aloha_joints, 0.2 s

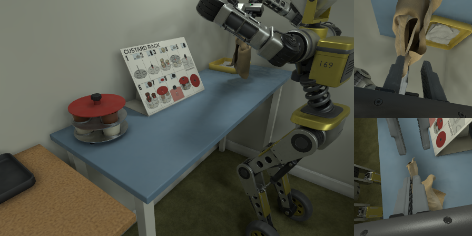R joints 101 43 -70 96 -49 82 -38, 403 -63 323, -12 69 -71, 98 18 0, 2. L joints 129 40 -101 106 -45 53 -18, 403 4 328, 13 -69 -71, 98 18 0, 27. Torso joints 351. Base. Camera -348 1077 463, 66 -59 -46, -66 -75 0
[2.247, 0.699, -1.754, 1.845, -0.783, 0.930, -0.322, 0.25, 1.771, 0.749, -1.214, 1.669, -0.849, 1.432, -0.661, 0.02, 0.351, 0.000, 0.000, 0.000]

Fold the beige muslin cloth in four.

[2.244, 0.692, -1.755, 1.842, -0.785, 0.925, -0.320, 0.20, 1.770, 0.749, -1.214, 1.668, -0.849, 1.432, -0.663, 0.01, 0.351, 0.000, 0.000, 0.000]
